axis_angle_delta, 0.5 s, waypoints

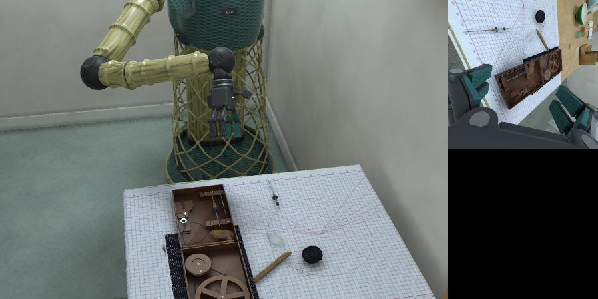R 858 -125 207, 63 -4 -77, 66 -49 57, 112. Camera 2180 -366 1211, -78 14 -62, 17 99 1

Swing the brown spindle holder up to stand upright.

position: 5.7 -9.5 -5.3; rotation: -0.32 0.70 0.63 21.7
